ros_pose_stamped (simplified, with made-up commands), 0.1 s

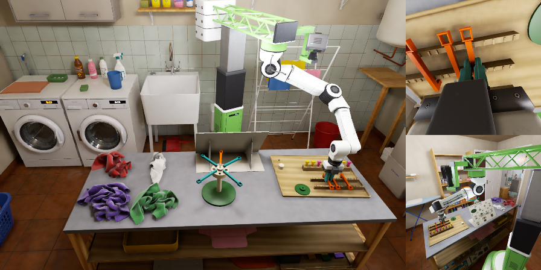R 822 114 44, 0 0 -100, -45 -89 0, 9. Base. Camera 1477 -1005 1074, -74 37 -56, 44 90 0
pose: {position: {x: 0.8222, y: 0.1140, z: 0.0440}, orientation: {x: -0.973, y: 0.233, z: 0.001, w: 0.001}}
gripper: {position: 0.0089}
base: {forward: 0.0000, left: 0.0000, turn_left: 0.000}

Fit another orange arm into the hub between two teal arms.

pose: {position: {x: 0.8223, y: 0.1141, z: 0.0494}, orientation: {x: -0.972, y: 0.233, z: 0.001, w: 0.002}}
gripper: {position: 0.0000}
